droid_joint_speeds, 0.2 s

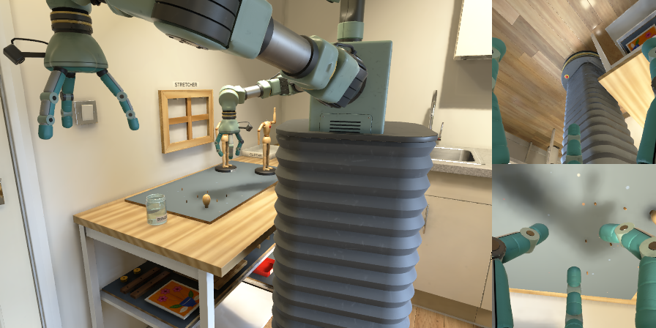R joints 88 55 -99 102 -122 96 142, 482 -320 190, -1 -1 -100, 55 83 -1, 61, tips 0 -39 147, 33 19 146, -33 19 147. L joints 121 67 -104 88 -127 132 -52, 455 473 406, 0 1 -100, 91 -42 -1, 142, tips 0 82 147, 71 -41 147, -71 -41 147. Torso joints 484. Base. Camera 15 916 475, 30 -92 -24, -95 -31 0

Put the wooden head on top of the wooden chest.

[-0.21, -0.50, 0.02, -0.10, -0.11, -0.13, 0.07, 0.57, 0.000, 0.000, 0.000, 0.000, 0.000, 0.000, 0.000, 0.000, 0.000, 0.00, 0.00, 0.00, 0.00, 0.00, 0.00, 0.00, 0.00, 0.000, 0.000, 0.000, 0.000, 0.000, 0.000, 0.000, 0.000, 0.000, 0.000, 0.000, 0.000, 0.00]
